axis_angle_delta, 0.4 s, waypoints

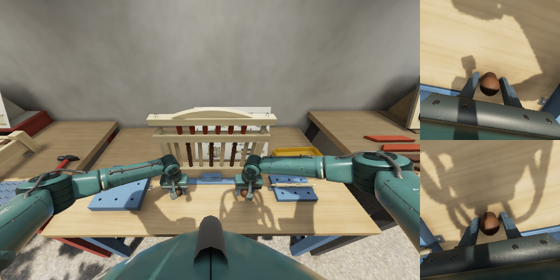R 440 -159 16, 0 1 -100, -1 100 1, 48. L 440 151 16, 0 0 -100, -1 100 0, 47. Base. Head 0 42. Camera 113 0 640, 75 0 -67, 0 -100 0

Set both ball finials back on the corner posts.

right position: 0.0 0.0 0.0; gripper: 0.0
left position: 0.0 0.0 0.0; rotation: -0.34 -0.26 0.91 0.1; gripper: 0.0
